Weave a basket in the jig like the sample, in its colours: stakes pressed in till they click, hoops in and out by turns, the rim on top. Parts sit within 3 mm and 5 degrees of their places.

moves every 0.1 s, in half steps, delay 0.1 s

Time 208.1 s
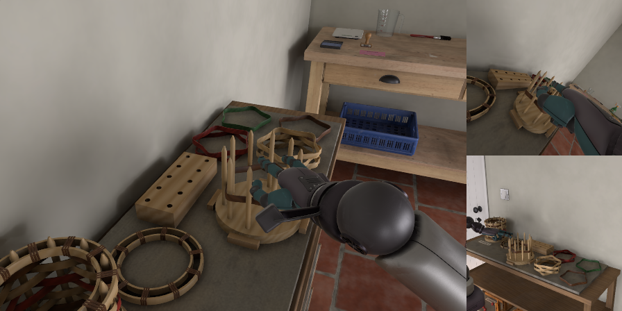C532 R524604368482592536481461590000t553585580i527644597m506536570r482645597l485536560e610608286

R502572500500500500500
R502552500
R502528502
hold
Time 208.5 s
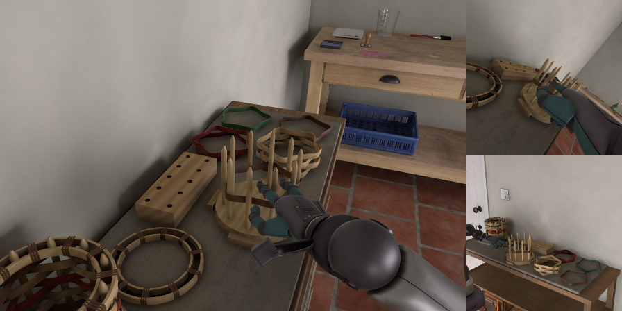C532 R524617367482592536482461590000t553585580i527644597m506536570r482645597l485536560e613616287

hold
hold
R500500502
R500504502
R500506500
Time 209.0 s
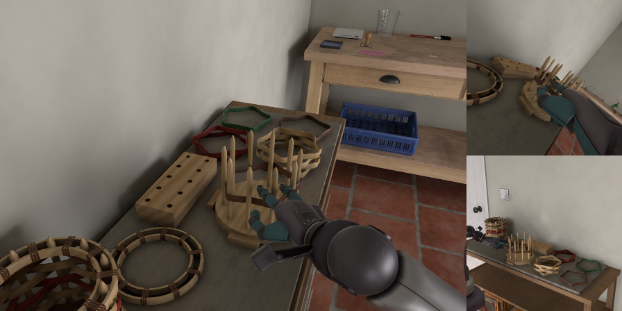C532 R524618368482592535482461590000t553585580i527644597m506536570r482645597l485536560e613617287

R502508500
R502510500
R502510502
R502510502
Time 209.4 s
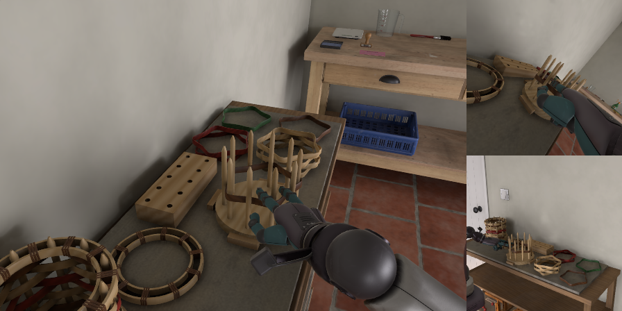C532 R524620367482592535482461590000t553585580i527644597m506536570r483646596l485536560e613617287

R502510502r499498502
R500510502r499496505
Ri500504495r498494508
Ri501505493r498491510
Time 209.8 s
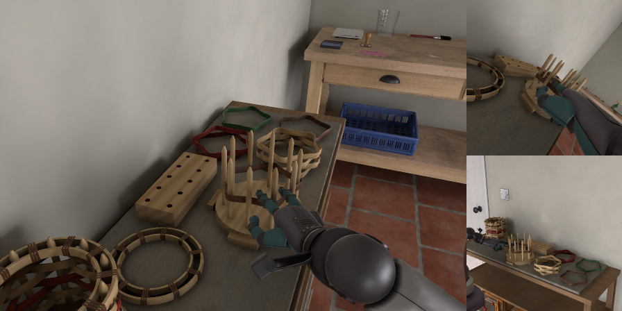C532 R524621367482592536481461590000t553585580i527644596m506536570r483647595l485536560e614618287

Rr498490510
R502504500i500500499r498494506
Ri499497504r497494506
R502504500r498493506
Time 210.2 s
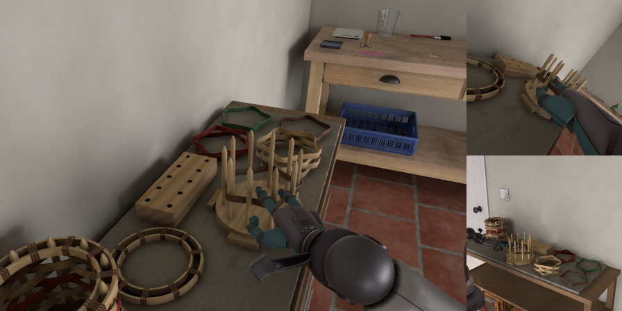C532 R523621368482591537481460590000t553585580i527647593m506536570r482645597l485536560e614619287

Ri500501499r498492508
Ri501504494
Rr499492509
Ri500501498r499492509
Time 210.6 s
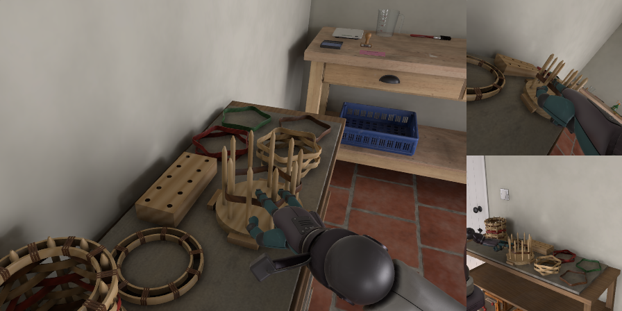C532 R523621368482591536481460590000t553585580i527645595m506536570r482645597l485536560e614619287

Rr499493508
Ri500501499r500492509
R502488502
R502462502i500501498r500491509e490478497
R502430502i500499501r499495505e481460496
R502406500i500497503r498501498e479444495
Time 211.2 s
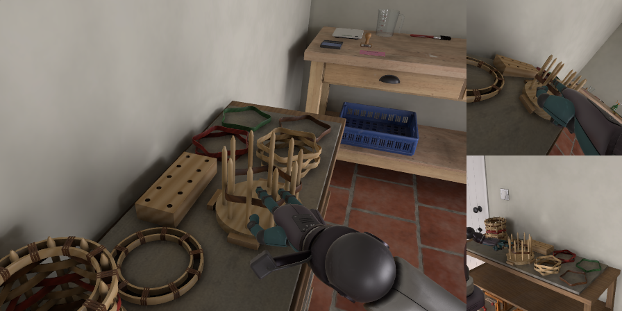C532 R524619368482592536481461590000t553585580i527646594m506536570r483641602l485536560e613617287

R498400502498504500500r500505494e468440500
R490412503500510498500r501505495
R476436505500522498500r501503497
R463464507499534496500
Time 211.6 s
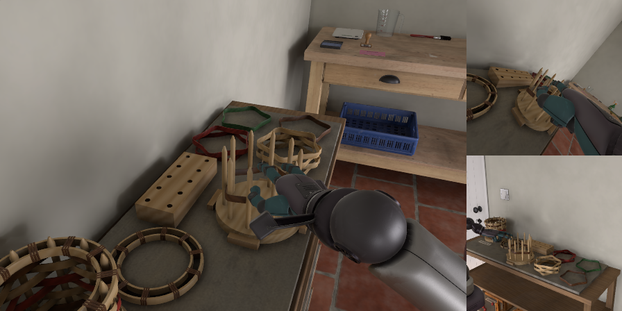C532 R523604367483592536483462591000t553585580i527643597m506536570r482643599l485536560e608608287

R455484508499542494500
R451496511499546492500
R449500511499546492500
R449500511499546492500
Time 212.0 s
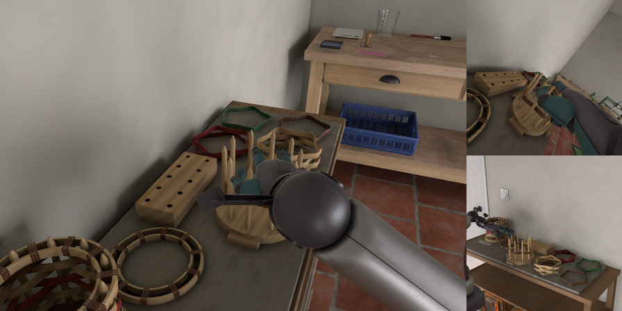C532 R516599368494592538502462593000t553585580i527643597m506536570r482645598l485536560e594603293

R451500509499544492500
R455504508499544492500
R467520506499534494500
R480546505e470498530
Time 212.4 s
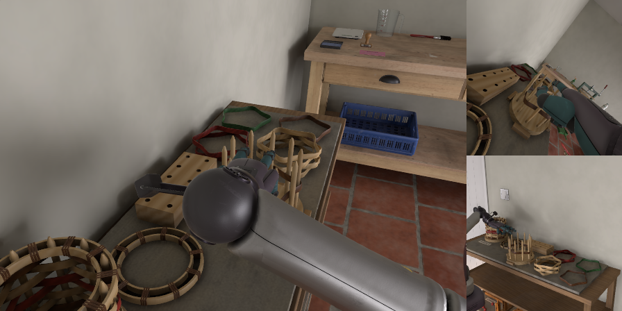C532 R507600370511592537528461588000t553585580i527643597m506536570r482645598l485536560e575596308

R494568503
R500578500
R502578500
R502570502
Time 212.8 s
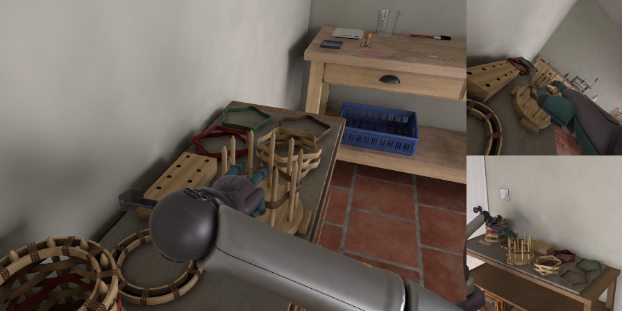C532 R505610370514592536532461586000t553585580i527643597m506536570r482645598l485536560e575599309

R502552502
R502528502
hold
hold
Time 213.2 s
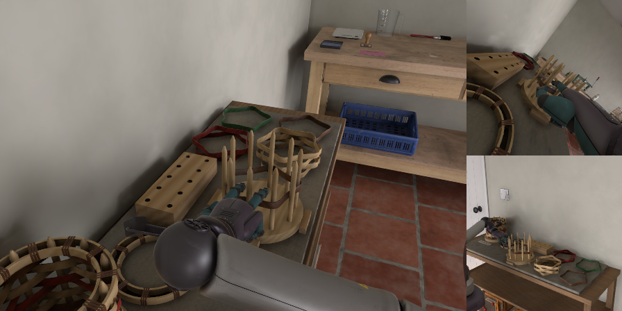C532 R505620370514592536532461586000t553585580i527643597m506536570r482645598l485536560e576603308

hold
R502500502
R502504502
R502508502
R502510500
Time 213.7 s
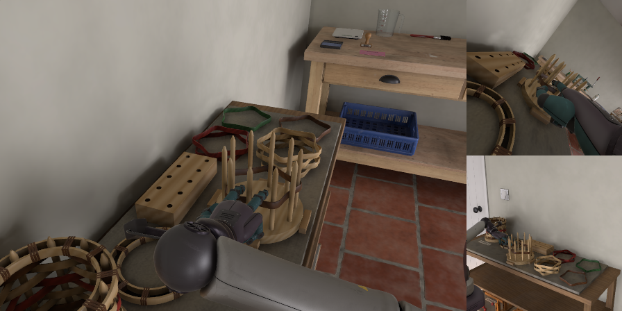C532 R505621370514592536532461586000t553585580i527643597m506536570r482645598l485536560e576604308

R502510500
R502510500
R502512502
R502514502
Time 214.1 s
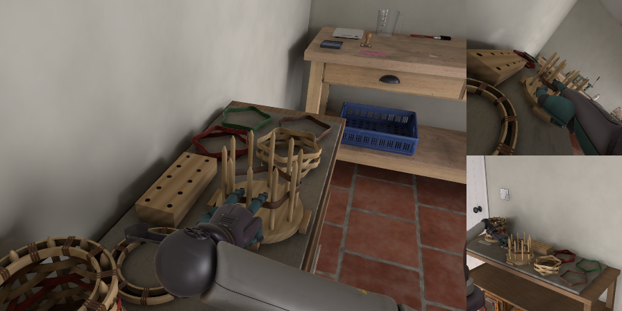C532 R505622370514592536532461586000t553585580i527643597m506536570r482646596l485536560e576604308

R502514502r500497503
R502514502r500496505
R502512500r500495506e500514502
Rr501494507
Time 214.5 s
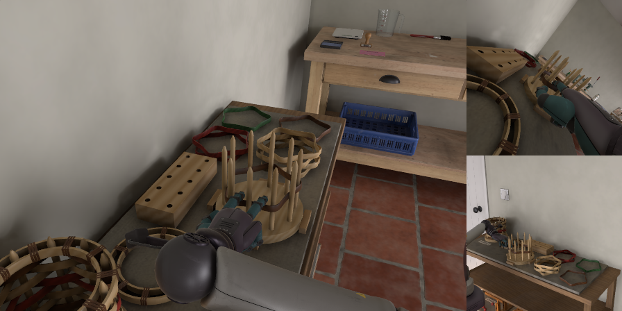C532 R505625370514592537532461586000t553585580i527643596m506536570r482646596l485536560e576606308

Rr501493508
R500502502
hold
Rr501496504
R502502502r501497502
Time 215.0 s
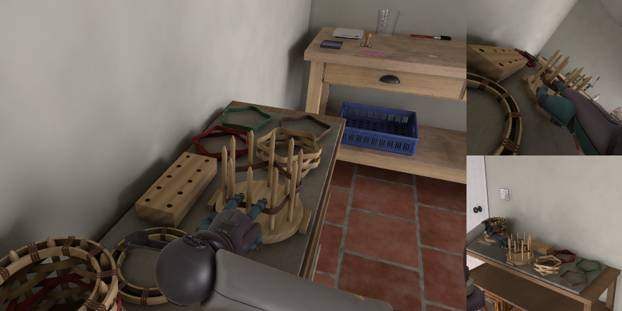C532 R505625370514592537532461586000t553585580i527643597m506536570r482645598l485536560e576607308

Rr502499501
Rr502499501
hold
Ri500499502
Ri499498503r500498503
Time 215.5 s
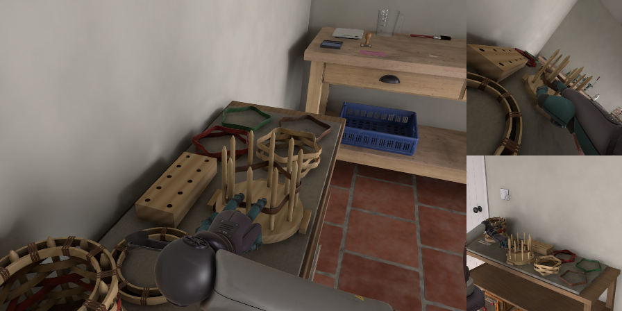C532 R505626370514592537532461586000t553585580i527644596m506536570r483645597l485536560e576607308

hold
R502490502i499497504r499497504
R502474502i499496504
R502458502i499498502r500496504
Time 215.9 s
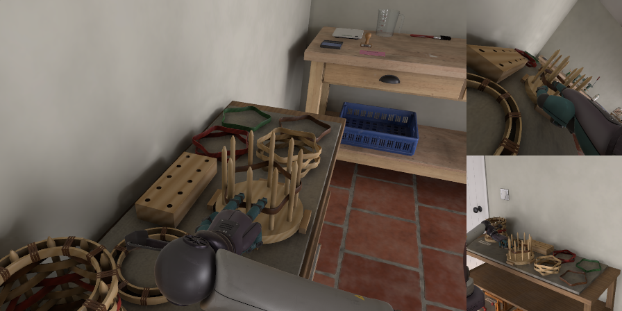C532 R505625370514592537532461586000t553585580i526643598m506536570r482644598l485536560e576607308

R502450502500500502500i500502497r500499501
R502458502i501502497r500502498
R504474501i501501498r500503497
Rr500502498
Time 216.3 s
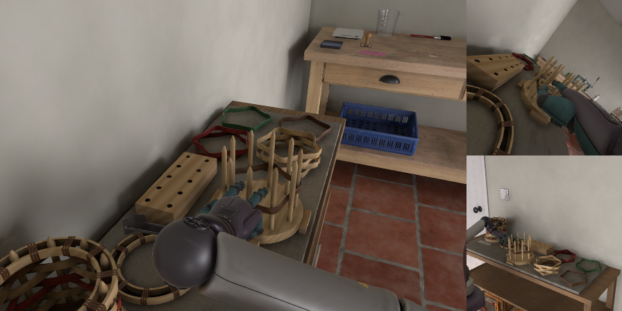C532 R505618370513592537532461586000t553585580i526643597m506536570r482644599l485536560e576603308

hold
Ri500501500
Rr500500499
hold
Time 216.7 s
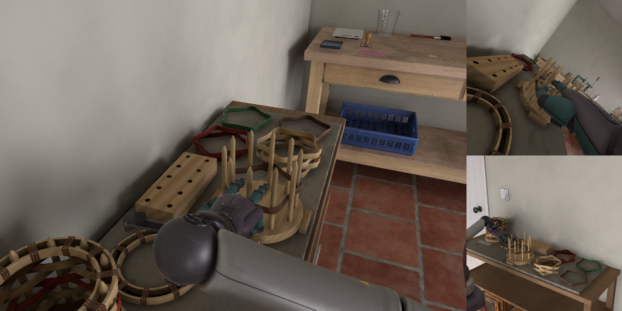C532 R505617370513592537532461586000t553585580i527644596m506536570r482645598l485536560e576602308

Rt501499501i500497503m500500503r501496504l500501500
R502480500t503482519i498458526m499510539r503446523l494503500
R502452500t490462536i497445527m501530554r506405502
R502416502t460446540i497453518r507410456l496502500e487458510
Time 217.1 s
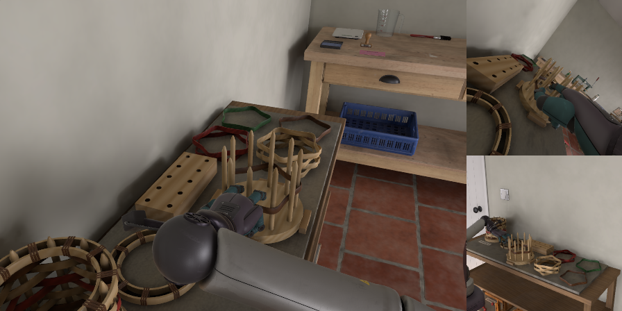C532 R505616370513592537532461586000t556575591i526620616m506537595r484611618l481538560e576602308

R502386502i499474505e482444518
R505368505i500484501e485426520
R507362509t491485501i500487500m500502501e491408521
R515380524496492501500t498482500i500488500e507412507
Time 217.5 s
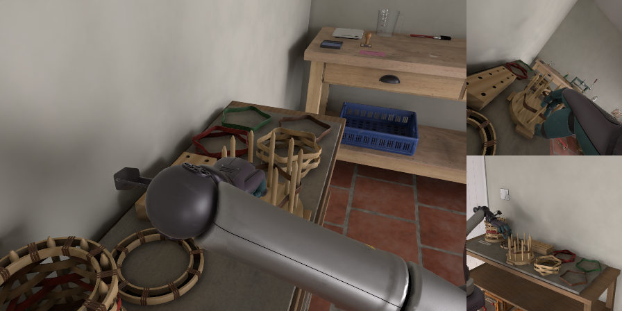C532 R505597370513592537532461586030t516528625i524580625m507566625r490540567l478539559e573593310

R526412543490482499500t499497499i500489500e521432491
R537448564484470500500t500509499i499500500m500498500e537452473
R547472581480464499500t501526495i499497499m500492497r500501498l500500498e544456468
R552488590478458499500t500505500i500497500m500501500r500501500l501500500e544456470
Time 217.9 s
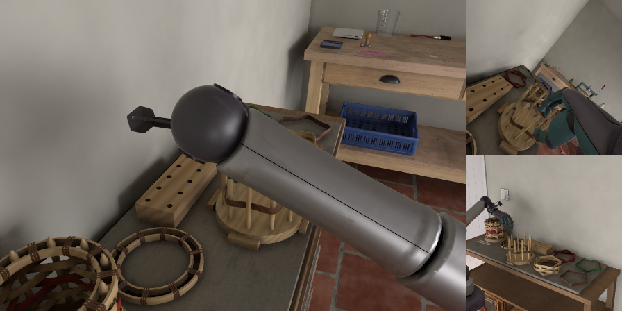C532 R509582378510594532522467592028t515525624i523571625m506565625r490540566l479539560e576580310

R555496596478458499500t500505499i500493499m500498499r500500499
R555500598478456501500t501513495i499488497m499494497r500500498l500501498
R555502598478458501500t500495501i500500501m500502501r500500501l500500501
R555502598478458501500i501504501l500500501
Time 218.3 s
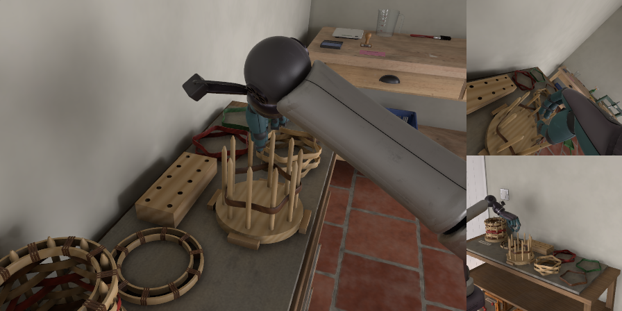C532 R517582393504598520498481598005t516540621i523561623m506559622r490541564l479540558e583570306

R553502598480458501500e531402532
R551502594478456501500e529396549
R548504588478456501500m500501500
R550514588482466500500
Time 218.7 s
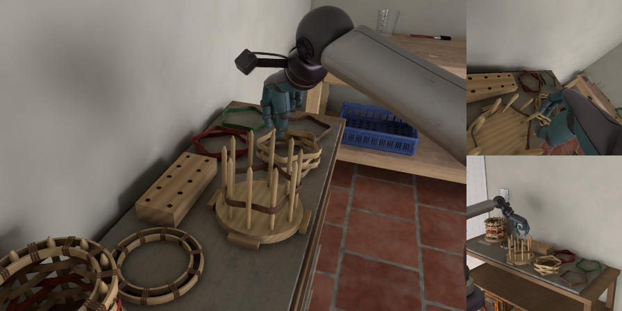C532 R526582409500600506473494596024t515527624i524567625m506566625r490541566l479539560e589553311

R553530596490478501500
R556548604496490501500
R558564603e482466561
R550580588e477480554
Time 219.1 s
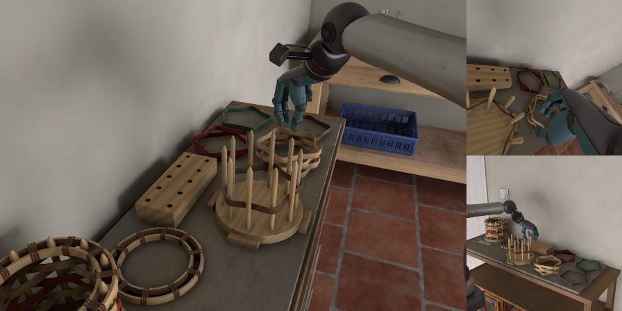C532 R536590428500600499460500592025t515527624i524567625m506566625r490541566l479539560e591537326

R537594564e475492542
R523596537e478500529
R512590517e480506517
R507566505e485508508
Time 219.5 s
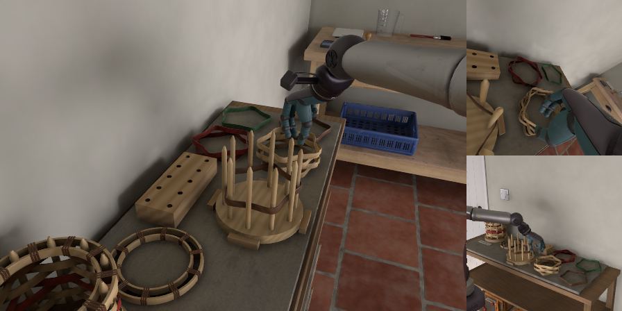C532 R541606436500600500460500592025t515527624i524567625m506566625r490541566l479539560e587537332

hold
hold
hold
R502500502
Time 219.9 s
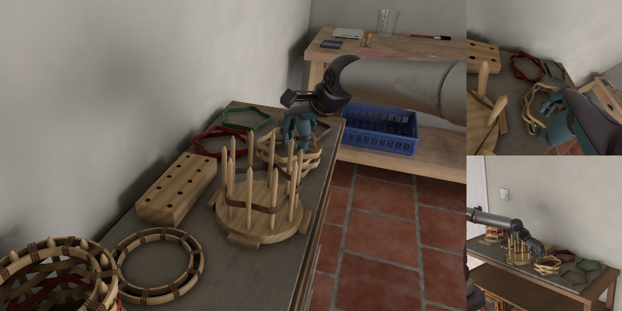C532 R541610436500600500461500592025t515527624i524567625m506566625r490541566l479539560e586537332

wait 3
R502506500t500504500i500496500m500495500
R500514498498500500500
R500522498t500504500i500496500m500495500
R500522500t500504500i500496500m500495500
R502518500i500496500m500495500
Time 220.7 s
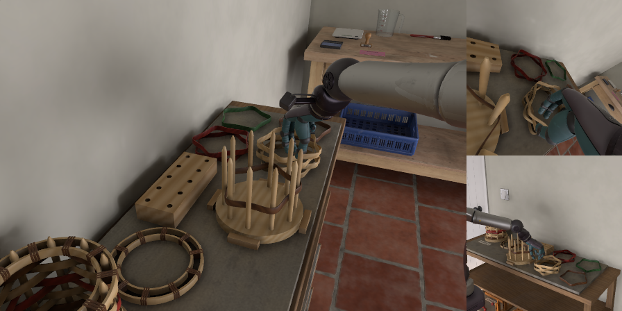C532 R540612436500600499461501592016t515531624i524563625m506561625r490541566l479539560e585537333

R502514500t500503500i500496500m500495500
Rt500504500i500496500m500495500
Ri500496500m500495500
Rt500504500i500495500m500495500
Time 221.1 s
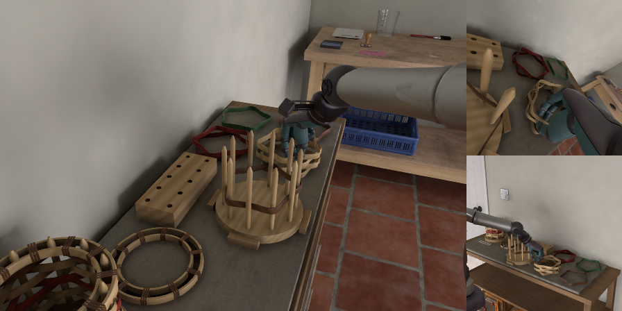C532 R540615435500600499461501592006t515536624i524557625m506554626r490541566l479539560e584538333

Rt500504500i500495500
Rt500499500i500495500m500500499
Rt501514495i498495498m499492496r500500499l500500499
Rt503529486i496489494m498485491r500500497l500500497
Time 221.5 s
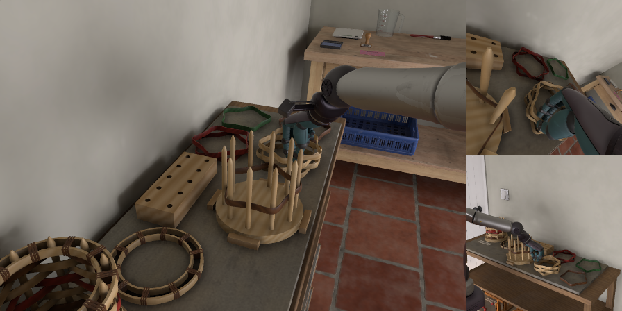C532 R540615435500600499461501592001t515537625i524553626m506552626r490541566l479539560e584538333

R504494501t505539478i495484491m498481488l501500497
R504470499t505537479i496483491r500500497
R504440497m497481489r500500497l501501498
R501406494m497481488l500500498e520494481
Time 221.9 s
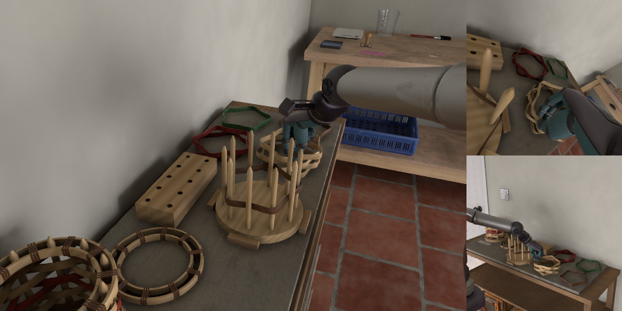C532 R540614436500600499461501592000t516540623i526551624m507551625r490541563l479539557e585537333

R501382494r500500497l500500498
R500368488r500500497l500500498
R500372482500498500500
R501404474500484500500r500501497l500501498
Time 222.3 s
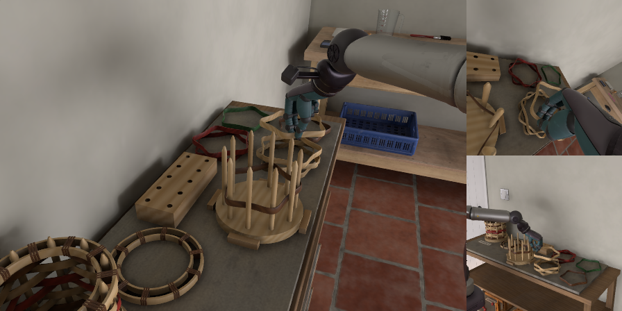C532 R540596434500600499461501592000t516540623i525551624m507551625r490540560l479540554e589536330

R500442470500468502500
R499474464500458502500e567454505
R499486460503454504500r499501499l500501499e571456507
R498492454503452504500
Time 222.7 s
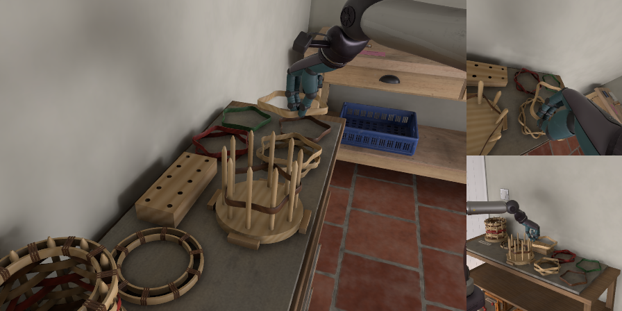C532 R540583429499600500448500585000t516540623i525551624m507551625r490541557l479541552e599529329

R496490452503452504500
R498492452501452504500
R498492452501452504500
R498492452501452504500
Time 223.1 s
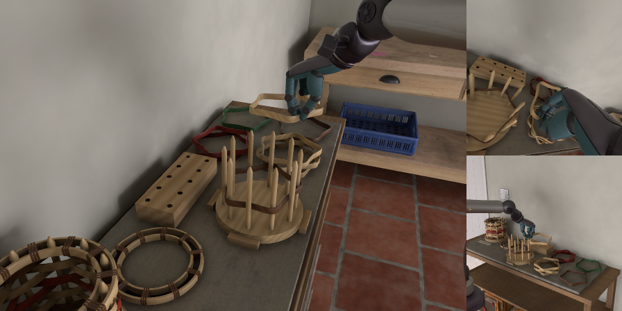C532 R538582421497600501426498567000t516540623i525551624m507551625r490542557l478541551e612522332

R498490452503452504500
R498492454503452504500
R496492454503452504500
R496492454501452504500
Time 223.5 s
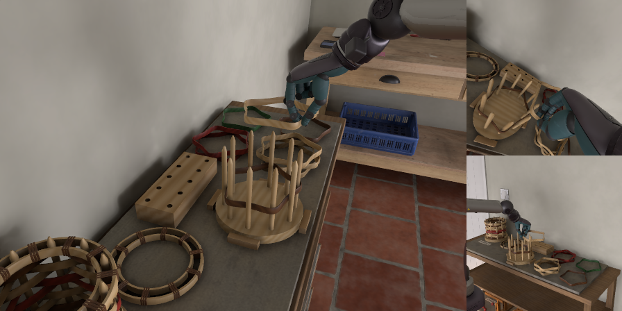C532 R537580411495600501408495540000t516540623i525551624m507551625r490542557l478541551e627515340

R496490454501452504500
R498492454501454504500
R498492458501454504500
R497496464501454504500e515490536
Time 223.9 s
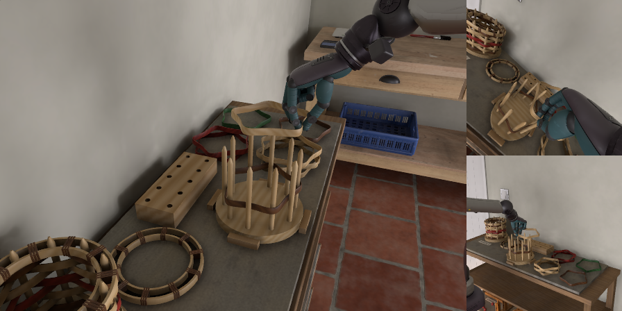C532 R536579404493600500402493516000t516540623i525551624m507551625r490542557l478541551e632512345

R498502472503456504500e507492539
R499520474502468502500e504494530
R499536474
R499532480
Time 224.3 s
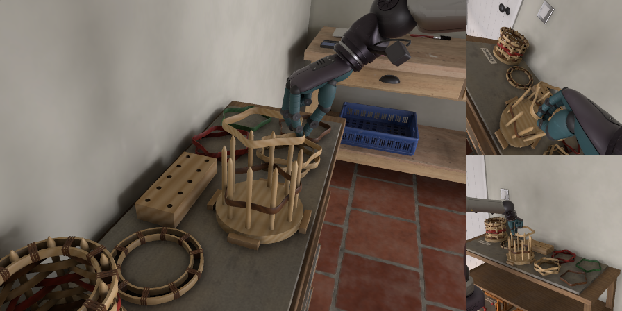C532 R536580398491600500401491491000t516540623i525551624m507551625r490542557l478541551e634511351

R501518490
hold
hold
hold
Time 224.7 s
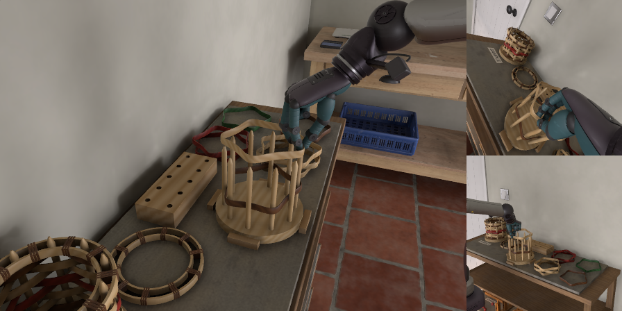C532 R535584396491600499401491488000t516540623i525551624m507551625r490542557l478541551e635511353

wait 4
R502502500502500502500
R502506500504502501500
R502514500
R502520500
R502522500
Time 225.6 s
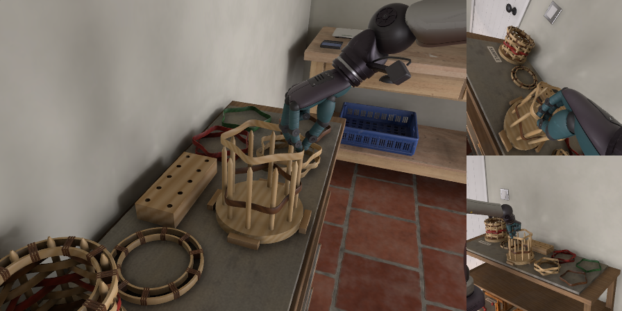C532 R535585395491600501401491489000t516540623i525551624m507551625r490542557l478541551e635511351

R502524502
R502524502
R502528502
R502536502
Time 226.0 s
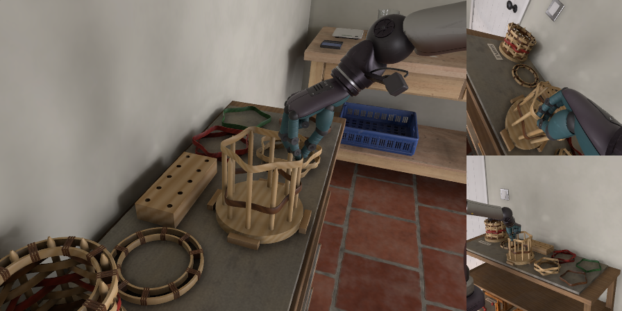C532 R535589395491600501401491489000t516540623i525551624m507551625r490542557l478541551e635510354

R502544500e504496546
R502546502e478502503
R502546500t505537479m497480487r500501499e463504479
R502534498e466504474
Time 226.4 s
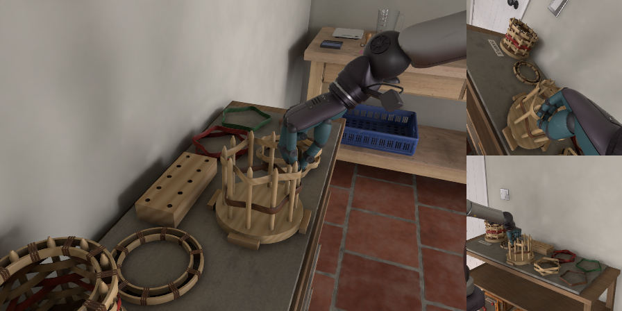C532 R535596396491600501401491489000t516540623i525551624m507551625r490542557l478541551e635510360

Re483502490
R504506499
hold
hold
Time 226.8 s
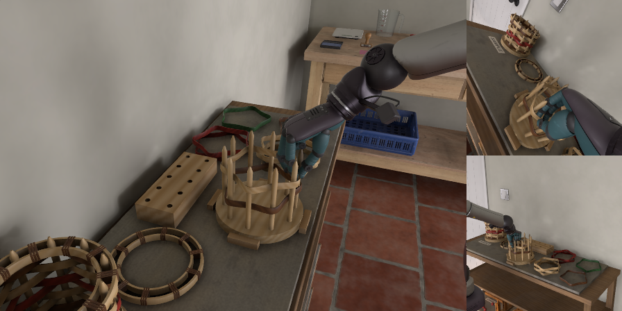C532 R535600396491600501401491489000t516540623i525551624m506551625r490543556l478541551e631510357

Rt503524488i496490495m499489494
Rt501510496i498496498m499494497
Rt500499500i500501500m500501500
Rt500497500i501503500m499502500
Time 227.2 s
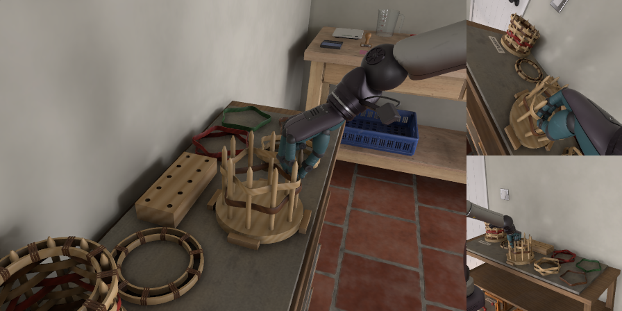C532 R535600396491600501401491489000t516539623i525551624m508552626r490543556l478541551e631510357

Rt500495500i501505501m500505500
Rt500485500i500517500m500515500r500500503l500499502
Rt499474501i500532501m499531500r500499504l501498505
Rt499467501i498538499m499531500r500498507l500499504
